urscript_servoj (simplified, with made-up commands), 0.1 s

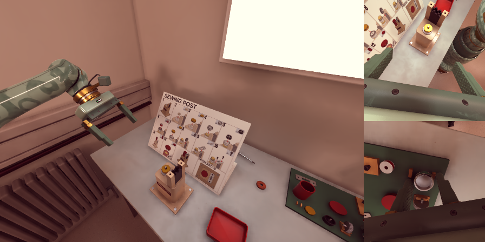R joints 114 104 -125 106 -124 83 -97, 305 -557 33, 1 0 -100, -98 21 -1, 43. L joints 94 52 -74 86 159 -108 -35, 504 209 261, -19 -62 -76, -96 29 0, 110. Torso joints 292. Base. Camera 172 3 543, 81 3 -59, 3 -100 0
right: servoj([1.9821, 1.8098, -2.1886, 1.8478, -2.1586, 1.4514, -1.6893])
right: rq_move(155)
left: servoj([1.6473, 0.9023, -1.2903, 1.4995, 2.7796, -1.8839, -0.6162])
left: rq_move(0)
set_torso([0.292])
set_base([0.000, 0.000, 0.0000])

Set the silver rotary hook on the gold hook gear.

right: servoj([1.9814, 1.8087, -2.1861, 1.8453, -2.1573, 1.4535, -1.6921])
right: rq_move(248)
set_base([0.000, 0.000, 0.0005])
